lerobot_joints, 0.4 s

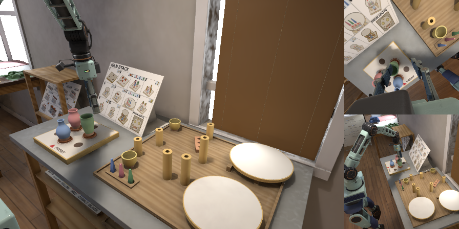R joints -25 45 14 84 -18 51 72, 521 314 188, 7 -3 -100, -44 -90 0, 65. Torso joints 428. Base. Camera 55 -403 539, 73 52 -44, 59 -81 2
{"j1.pos": -25.3, "j2.pos": 44.8, "j3.pos": 13.8, "j4.pos": 84.3, "j5.pos": -17.7, "j6.pos": 50.6, "j7.pos": 72.3, "grip.pos": 47, "t1.pos": 428.1, "forward.pos": 0.0, "left.pos": 0.0, "turn_left.pos": 0.0}

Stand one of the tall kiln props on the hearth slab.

{"j1.pos": -17.8, "j2.pos": 37.3, "j3.pos": 11.6, "j4.pos": 98.7, "j5.pos": -19.7, "j6.pos": 41.4, "j7.pos": 65.5, "grip.pos": 47, "t1.pos": 428.0, "forward.pos": -0.1, "left.pos": 0.1, "turn_left.pos": 0.0}
